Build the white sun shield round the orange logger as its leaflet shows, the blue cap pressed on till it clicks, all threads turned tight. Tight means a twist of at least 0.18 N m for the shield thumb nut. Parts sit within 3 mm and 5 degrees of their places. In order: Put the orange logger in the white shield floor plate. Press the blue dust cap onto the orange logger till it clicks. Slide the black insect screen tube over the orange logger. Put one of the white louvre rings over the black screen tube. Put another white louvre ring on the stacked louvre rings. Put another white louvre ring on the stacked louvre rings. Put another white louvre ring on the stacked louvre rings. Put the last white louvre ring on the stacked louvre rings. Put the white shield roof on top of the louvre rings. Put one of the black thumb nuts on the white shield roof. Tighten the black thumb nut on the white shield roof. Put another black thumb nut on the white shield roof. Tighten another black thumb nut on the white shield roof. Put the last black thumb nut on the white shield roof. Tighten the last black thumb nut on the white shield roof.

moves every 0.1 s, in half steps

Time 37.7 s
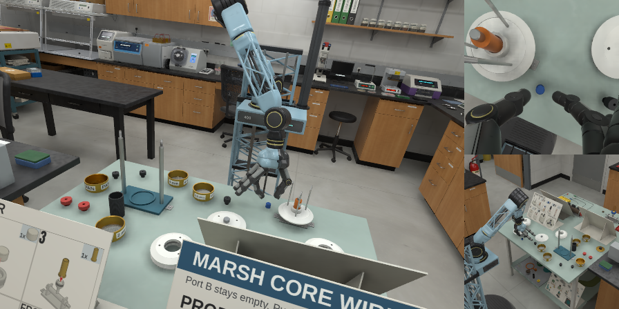C526 R551643469503597478401500487036t500469675i530625657m500529678r470621660e498489542

R500500500
hold
hold
R500504500
R501508498
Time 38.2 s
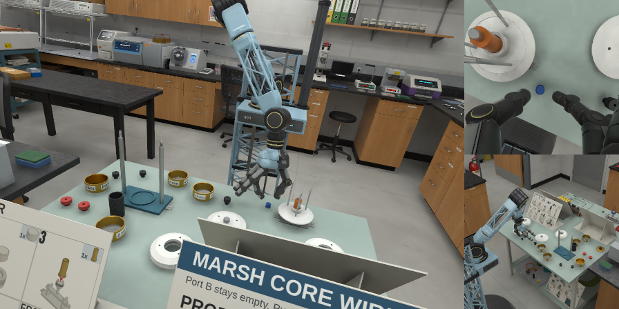C526 R551643469503597478401500487036t500469675i530625657m500529678r470621660e498489541

R503512499
R503512499
R501512498
R501510498
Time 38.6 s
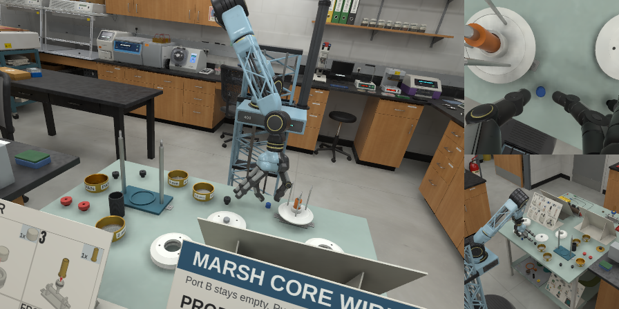C526 R552646468503597478401500486036t500469675i530625657m500529678r470621660e498490539

R500510500
R500512500
R500512500
R500512500
